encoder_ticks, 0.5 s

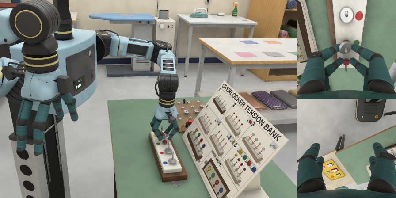R joints 47 128 -19 123 -49 102 106, 260 -398 348, 0 0 -100, 0 100 0, 112, tips 19 -66 131, 19 66 131, -19 66 131, -19 -66 131. L joints 80 35 -91 110 -100 87 -77, 411 80 73, 0 0 -100, -89 -45 0, 20, tips 18 18 131, 19 -18 131, -19 -15 130, -19 15 130. Torso joints 730. Base. Camera 578 -807 660, -23 87 -44, 96 28 5
2584,3508,1836,3453,1490,3205,3252,112,19,-66,131,19,66,131,-19,66,131,-19,-66,131,2958,2441,1013,3300,909,3034,1168,20,18,18,131,19,-18,131,-19,-15,130,-19,15,130,730,0,0,2048

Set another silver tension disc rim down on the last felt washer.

2584,3508,1836,3453,1490,3206,3252,112,19,-66,131,19,66,131,-19,66,131,-19,-66,131,2946,2439,1004,3293,892,3020,1165,36,18,26,131,19,-26,131,-19,-26,131,-19,26,131,730,0,0,2048
